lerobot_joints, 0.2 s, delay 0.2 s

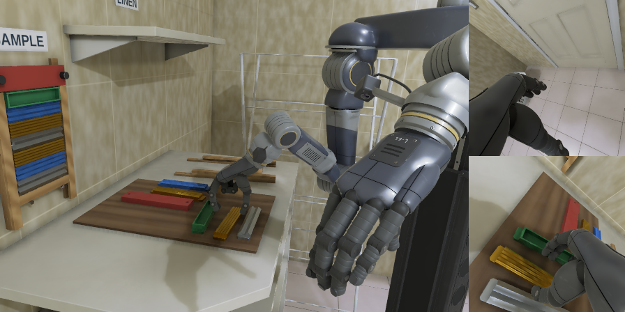R joints 13 0 -20 121 -29 -97 46, 397 -255 55, 0 1 -100, 67 -75 0, 52, tips 15 13 124, 24 80 125, 6 80 125, -10 40 66, -21 38 59. L joints 46 63 -57 106 43 -97 34, 522 218 221, 0 0 -100, -100 0 0, 96, tips 15 12 123, 21 -106 124, 4 -106 125, -13 -107 122, -28 -104 102. Torso joints 630. Base. Camera 817 430 426, -51 -81 -28, -85 52 4
{"right_j1.pos": 12.9, "right_j2.pos": 0.4, "right_j3.pos": -19.9, "right_j4.pos": 120.7, "right_j5.pos": -29.4, "right_j6.pos": -96.6, "right_j7.pos": 45.5, "right_grip.pos": 54, "right_thumb_x.pos": 15.0, "right_thumb_y.pos": 13.4, "right_thumb_z.pos": 124.4, "right_index_x.pos": 23.7, "right_index_y.pos": 80.3, "right_index_z.pos": 124.9, "right_middle_x.pos": 6.3, "right_middle_y.pos": 80.5, "right_middle_z.pos": 125.5, "right_ring_x.pos": -10.0, "right_ring_y.pos": 40.1, "right_ring_z.pos": 65.8, "right_little_x.pos": -21.2, "right_little_y.pos": 38.5, "right_little_z.pos": 59.1, "left_j1.pos": 46.4, "left_j2.pos": 63.1, "left_j3.pos": -56.9, "left_j4.pos": 106.0, "left_j5.pos": 43.1, "left_j6.pos": -97.2, "left_j7.pos": 34.5, "left_grip.pos": 100, "left_thumb_x.pos": 15.1, "left_thumb_y.pos": 12.0, "left_thumb_z.pos": 123.1, "left_index_x.pos": 21.1, "left_index_y.pos": -105.7, "left_index_z.pos": 124.2, "left_middle_x.pos": 4.0, "left_middle_y.pos": -106.2, "left_middle_z.pos": 125.3, "left_ring_x.pos": -12.5, "left_ring_y.pos": -106.9, "left_ring_z.pos": 121.5, "left_little_x.pos": -28.1, "left_little_y.pos": -104.4, "left_little_z.pos": 102.2, "t1.pos": 630.3, "forward.pos": 0.0, "left.pos": 0.0, "turn_left.pos": 0.0}

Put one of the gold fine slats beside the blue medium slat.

{"right_j1.pos": 13.3, "right_j2.pos": -2.4, "right_j3.pos": -19.3, "right_j4.pos": 118.3, "right_j5.pos": -29.6, "right_j6.pos": -91.5, "right_j7.pos": 46.7, "right_grip.pos": 41, "right_thumb_x.pos": 15.0, "right_thumb_y.pos": 19.4, "right_thumb_z.pos": 124.4, "right_index_x.pos": 23.7, "right_index_y.pos": 73.6, "right_index_z.pos": 125.5, "right_middle_x.pos": 6.3, "right_middle_y.pos": 74.2, "right_middle_z.pos": 125.5, "right_ring_x.pos": -10.1, "right_ring_y.pos": 40.0, "right_ring_z.pos": 65.8, "right_little_x.pos": -20.8, "right_little_y.pos": 38.5, "right_little_z.pos": 59.1, "left_j1.pos": 46.4, "left_j2.pos": 63.1, "left_j3.pos": -56.9, "left_j4.pos": 106.0, "left_j5.pos": 43.1, "left_j6.pos": -97.2, "left_j7.pos": 34.5, "left_grip.pos": 100, "left_thumb_x.pos": 15.1, "left_thumb_y.pos": 12.0, "left_thumb_z.pos": 123.1, "left_index_x.pos": 21.1, "left_index_y.pos": -105.7, "left_index_z.pos": 124.2, "left_middle_x.pos": 4.0, "left_middle_y.pos": -106.2, "left_middle_z.pos": 125.3, "left_ring_x.pos": -12.5, "left_ring_y.pos": -106.9, "left_ring_z.pos": 121.5, "left_little_x.pos": -28.1, "left_little_y.pos": -104.4, "left_little_z.pos": 102.2, "t1.pos": 630.3, "forward.pos": -0.2, "left.pos": 0.0, "turn_left.pos": 0.0}
